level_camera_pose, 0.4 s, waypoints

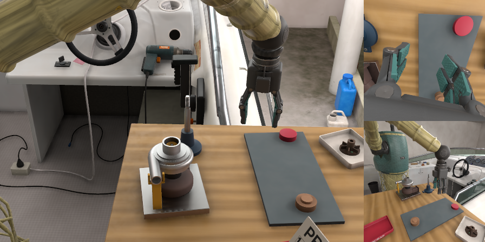R 200 655 1047, -1 100 -1, 98 0 -21, 66. Base. Camera 1597, 0 54 84, 100 0 0
R550664512499600499598500479066 B500500500

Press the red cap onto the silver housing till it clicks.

R573679528501600500598499479066
